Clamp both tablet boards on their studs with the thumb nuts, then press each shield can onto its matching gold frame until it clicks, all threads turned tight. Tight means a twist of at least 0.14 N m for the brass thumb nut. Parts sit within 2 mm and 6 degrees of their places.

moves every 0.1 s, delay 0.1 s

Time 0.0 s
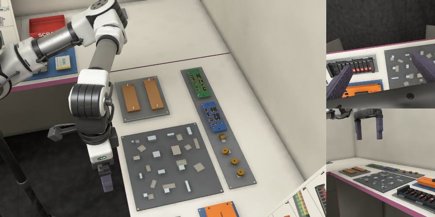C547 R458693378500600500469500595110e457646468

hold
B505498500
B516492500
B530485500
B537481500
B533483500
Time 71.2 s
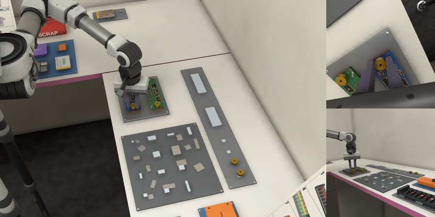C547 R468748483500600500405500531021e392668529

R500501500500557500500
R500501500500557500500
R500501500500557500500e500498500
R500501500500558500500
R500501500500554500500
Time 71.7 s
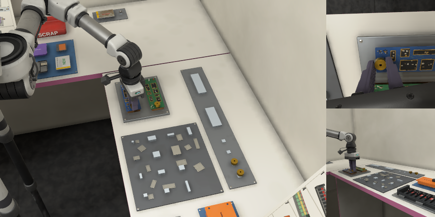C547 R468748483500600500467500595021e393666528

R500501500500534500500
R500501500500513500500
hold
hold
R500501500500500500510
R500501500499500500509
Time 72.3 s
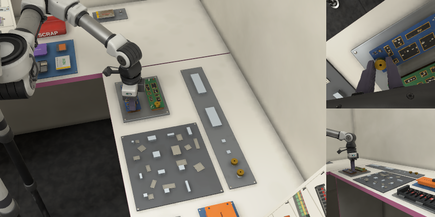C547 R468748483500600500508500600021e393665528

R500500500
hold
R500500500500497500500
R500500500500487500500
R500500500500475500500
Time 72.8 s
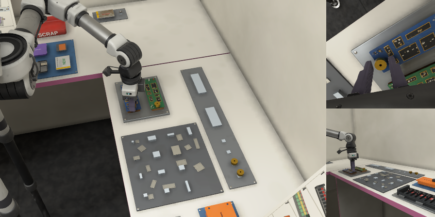C547 R468749483500600500505500600030e393665528

R500500500501460500500
R500500500501449500500e498506501
R500500500500443500500
R500500500499442500500
R500500501500442501500
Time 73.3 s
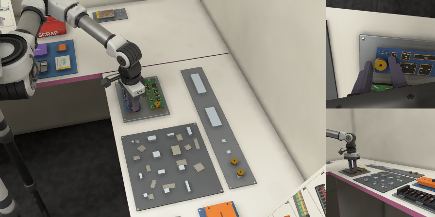C547 R468749483500600500438500579030e392667529

R500500500500442501500
R500500500500442500500e497506501
R500500500500442500500
R500500500500442500500
R500500500500442500500e498508500
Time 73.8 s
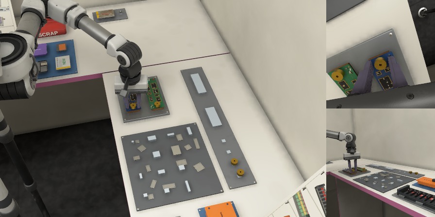C547 R468748483500600500403500476030e392669529

R500500500500442500500
R500500500500442500500
R500500500500442500500
R500500500500442501500e498508501
R500500500500443501500
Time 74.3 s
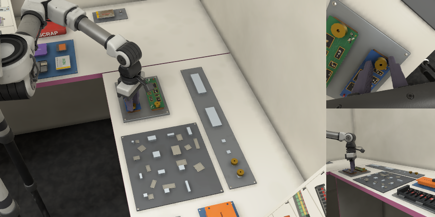C547 R468748483500600500472500404030e391673529

R500500500501443500500
R500501500501442500500
R500500499500442500500e498509500
R500500500500442500500
R500500500500442500500
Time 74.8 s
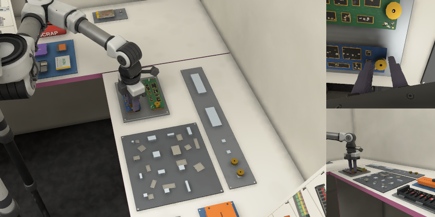C547 R468748483500600500561500421030e390676529

R500500500500442500500
R500500500500442500500e499511499
R500500500500442501500
R500500500500446501500
R500500500500465500500
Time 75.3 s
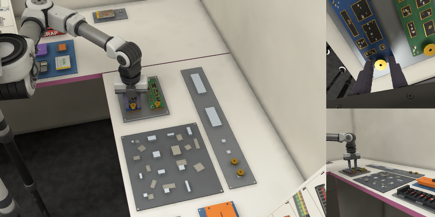C547 R468748483500600500599500513030e389681529

hold
R500500500500498500500
hold
R500500500500500500471
hold
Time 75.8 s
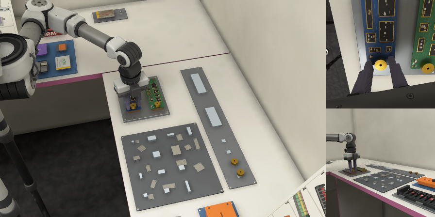C547 R468748483500600500590500543030e389682529

hold
hold
hold
hold
R500500500500502500500
R500500500500512500500
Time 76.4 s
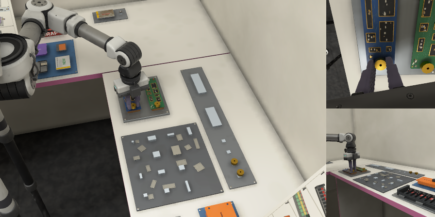C547 R468748483500600500590500543021e389682529

R500500500500525500500
R500500500500540500500e502495500
R500500500500552500500
R500500500500557500500
R500500500500558500500
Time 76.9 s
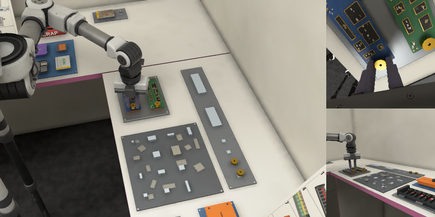C547 R468748483500600500598500480021e390680529

R500500500500558500500
R500500500500558500500e502494500
R500500500500558500500
R500500500500558500500
R500500500500558500500
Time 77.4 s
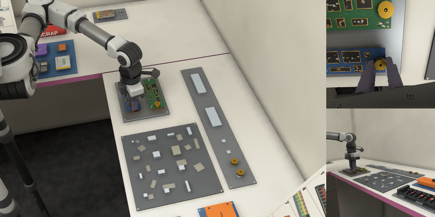C547 R468748483500600500522500402021e391674529

R500500500499558500500
R499500500499558500500e499495500
R499500500499558500500
R500500500500558500500
R500500500500558500500
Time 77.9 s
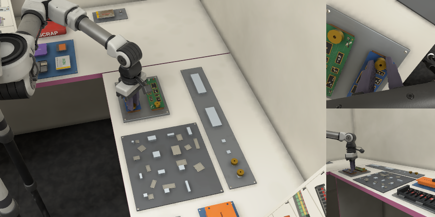C547 R468748483500600500434500425021e391671529

R500500501500558500500e500496500
R500500501500558500500
R500500501500558500500
R500500501500558500500
R500500501500558500500
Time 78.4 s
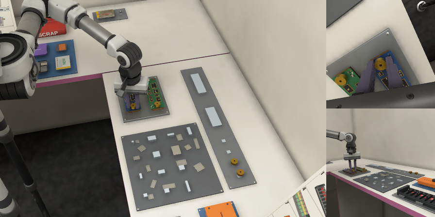C547 R468749483500600500404500530021e392668529

R500500501500557500500e500497500
R500500501500558500500
R500500501499558500500
R500500501499558500500
R500500500500554500500
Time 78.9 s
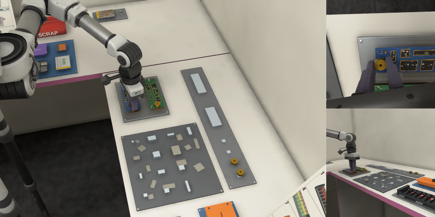C547 R468749483500600500477500597021e393665528

R500500500500535499500
hold
R500500501500502500500
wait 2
R500500500500500500510
R500500500500500500509
hold
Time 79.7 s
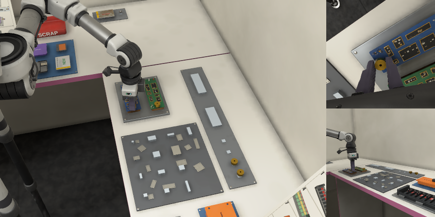C547 R468749483500600500508500600021e393664528

hold
hold
hold
R500500500500498500500
R500500500500488500500e499504500
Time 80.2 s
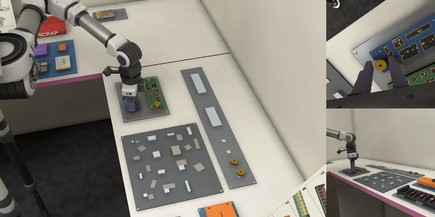C547 R468749483500600500507500600030e393664528

R500500500500475500500
R500500500500460500500
R500500500500449500500
R500500500500443500500e500506500
R500500500500442501500
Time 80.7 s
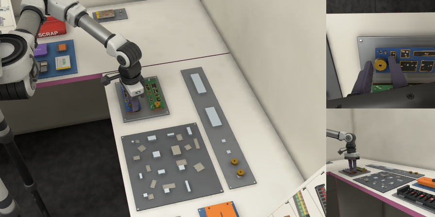C547 R468749483500600500447500585030e392666528

R500500500500442501500
R500501500500442500500
R500500500501442500500e498506501
R500500500500442500500
R500500500500442500500
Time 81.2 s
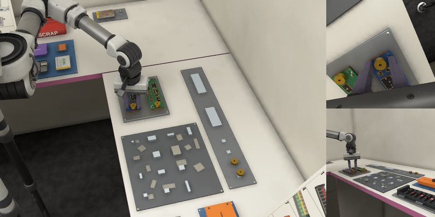C547 R468749483500600500401500486030e392669529

R500500500500442500500
R500500500500442500500e498509500
R500500500500442500500
R500500500500442500500
R500500500500442501500
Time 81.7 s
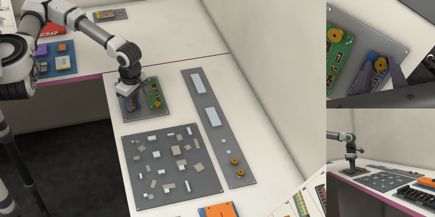C547 R468749483500600500453500412030e391672529

R500500500500442501500
R500500500500442500500e498510501
R500500500501442500500
R500500500500442500500
R501500500500443500500
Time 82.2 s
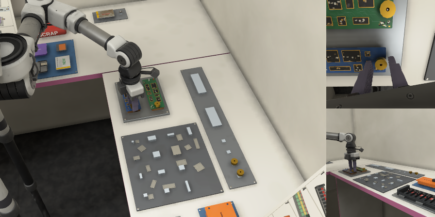C547 R468749483500600500553500415030e390676529

R500500500500443500500
R500500499500442501500e499511500
R500500500500442501500
R500500500501442500500
R500500500501446500500
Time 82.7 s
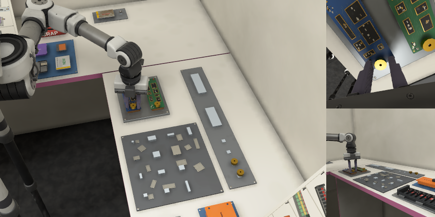C547 R468749483500600500599500513030e389681529

R500500500500465500500
hold
R500500500500498500500
hold
hold
R500500500500500500471
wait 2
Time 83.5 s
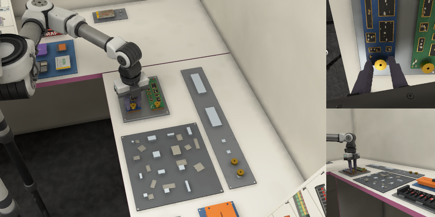C547 R468749483500600500590500543030e389682529

hold
hold
hold
R500500500500502500500
R500500500500513500500
R500500500500526500500e500500500
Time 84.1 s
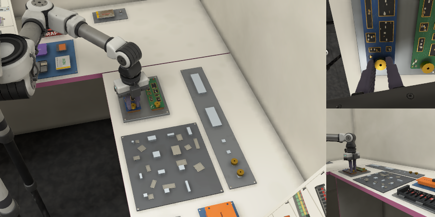C547 R468749483500600500591500540021e389682529

R500500500500540500500
R500500500500551500500
R500500500500557500500
R500500500500558500500
R500500500500558500500
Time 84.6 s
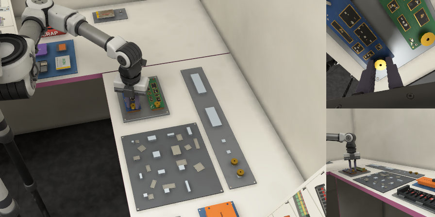C547 R468749483500600500595500470021e390679529

R500500500500558500500
R500500500500558500500e501495501
R500500500500558500500
R500500500500558500500
R500500500499558500500
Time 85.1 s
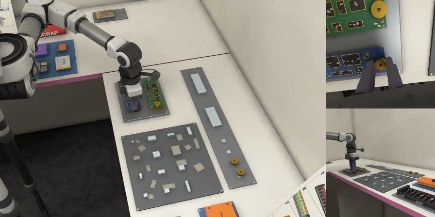C547 R468749483500600500522500402021e391675529

R500500500499558500500
R500500500500558500500
R500500500500558500500e501495500
R500500500500558500500
R500500500500558500500
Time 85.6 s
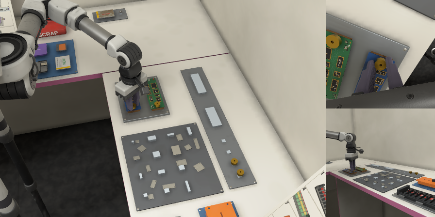C547 R468749483500600500426500432021e392671529

R500500500499558500500
R500500500499558500500
R500500500500558500500e498497501
R500500500500558500500
R500500500500558500500
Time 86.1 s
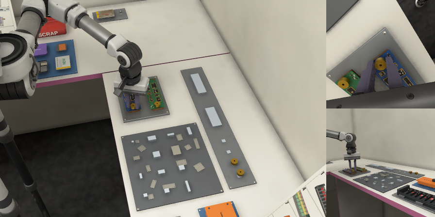C547 R468749483500600500405500530021e392668529

R500500500500558500500
R500500500500558500500
R500500500499558500500
R500500500499554500500e500499500
R500500500500534499500
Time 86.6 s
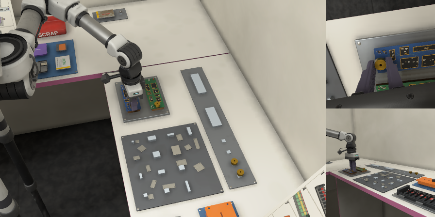C547 R468749483500600500488500599021e393665528

R500500500500513499500
hold
hold
R500500500500500500510
R500500500500500500509
hold
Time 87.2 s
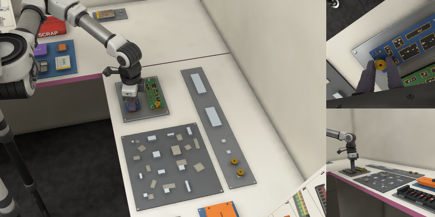C547 R468749483500600500508500600021e393665528

hold
R500500500500498500500
R500500500500488500500
R500500500500475500500
R500500500500460500500
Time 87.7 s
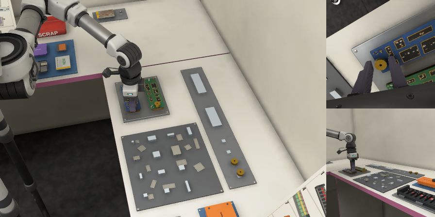C547 R468749483500600500491500600030e393665528

R500500500500449500500
R500500500500443500500
R500500500500442500500e497507501
R500500500500442500500
R500500500500442501500
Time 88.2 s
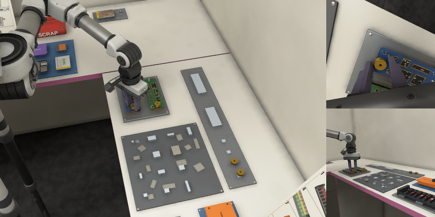C547 R468749483500600500417500556030e392667529

R500500500500442501500
R500500500500442500500e497507501
R500500500500442499500
R500500500500442500500
R500500500500442500500
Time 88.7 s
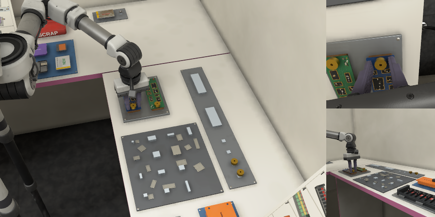C547 R468749483500600500415500447030e392670529

R500500500500442500500
R500500500500442500500e498510500
R500500500500442500500
R500501500500442500500
R500500500500443500500
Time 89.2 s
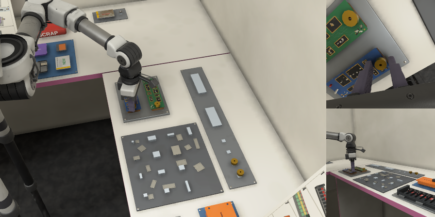C547 R468749483500600500503500400030e391674529

R500500500500443501500e500508501
R500500500500442501500
R500500500501442500500
R500500500501442500500e498509500
R500500500500442500500
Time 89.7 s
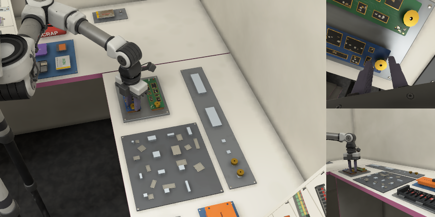C547 R468749483500600500582500443030e390677529

R500500500500442500500
R500501500500442500500
R500500500500446501500
R500500500500465501500
hold
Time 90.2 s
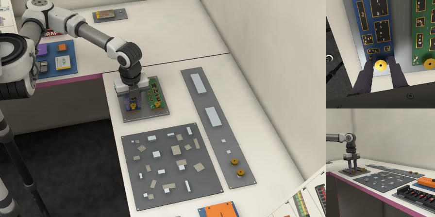C547 R468749483500600500592500538030e389682529

R500500500500498500500
R500500500
R500500500500500500471
hold
hold
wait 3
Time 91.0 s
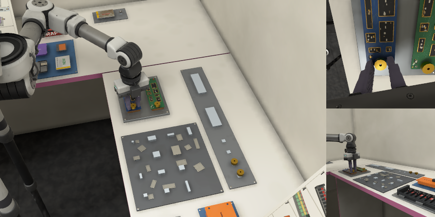C547 R468749483500600500590500543021e389682529

R500500500500502500500
R500500500500512500500e500501500
R500500500500525499500
R500500500500540499500
R500500500500551500500
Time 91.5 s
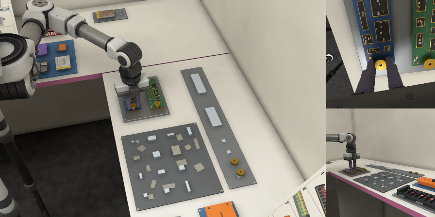C547 R468749483500600500596500526021e389682529

R500500500500557500500
R500500500500558500500
R500500500500558500500e502494500
R500500500500558500500
R500500500500558500500
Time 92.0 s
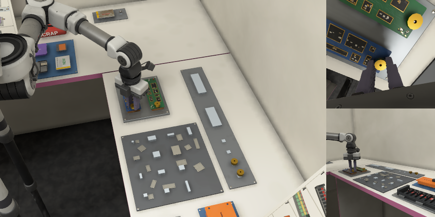C547 R468749483500600500568500427021e391677529

R500500500499558500500
R500500500499558500500
R500500500499558500500
R500500500500558499500e499496500
R500500500499558499500
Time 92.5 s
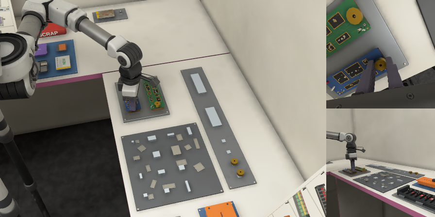C547 R468749483500600500481500402021e392672529

R500500500499558500500
R500500500500558500500
R500500500500558500500e501494500
R500500501500558500500
R500500501500558500500
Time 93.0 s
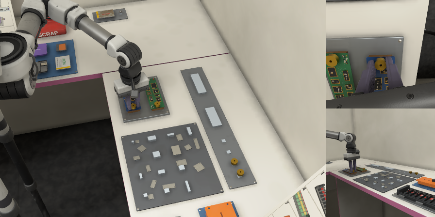C547 R468749483500600500405500468021e392669529

R500500501500558500500
R500500500500558500500e501497500
R500500500500558500500
R500500500500558499500
R500500501500558499500
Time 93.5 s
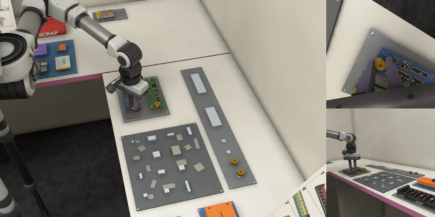C547 R468749483500600500432500573021e393666529

R500499501500558500500
R500499500500554500500e500498500
R500499500500535500500
hold
hold
